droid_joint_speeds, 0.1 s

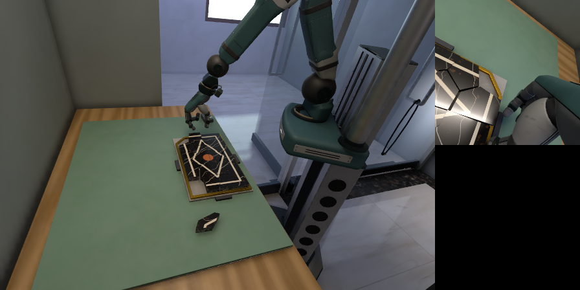R joints -14 18 128 15 2, 462 118 71, -29 -5 -95, 93 21 -30, 22, tips 15 20 124, 15 72 125, 6 43 73. Torso joints 629. Base. Camera 261 866 515, 13 -82 -56, -97 -23 11

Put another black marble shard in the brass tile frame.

[0.00, 0.00, 0.00, 0.00, 0.00, 0.74, 0.000, 0.000, 0.000, 0.000, 0.000, 0.000, 0.000, 0.000, 0.000, 0.000, 0.000, 0.000, 0.00]
